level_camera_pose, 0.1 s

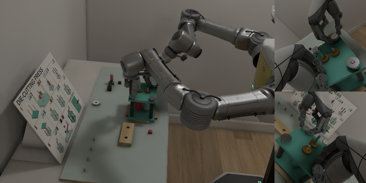R 122 819 1452, 0 100 0, -99 -1 -13, 20, tips 16 33 134, 26 70 135, 6 68 135, -11 45 63. L 27 820 1342, 1 100 0, 2 0 -100, 20, tips 16 -34 134, 25 -69 135, 6 -71 135, -11 -45 63. Base. Camera 958, 3 51 86, 100 -5 0
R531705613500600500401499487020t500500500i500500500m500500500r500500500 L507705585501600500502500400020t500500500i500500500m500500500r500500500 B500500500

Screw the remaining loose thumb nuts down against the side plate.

R530705613499600500401499488005t501515495i499494498m500494498r500501498 L506705586500600500502500400006t500486495i499505498m500508497r500500499
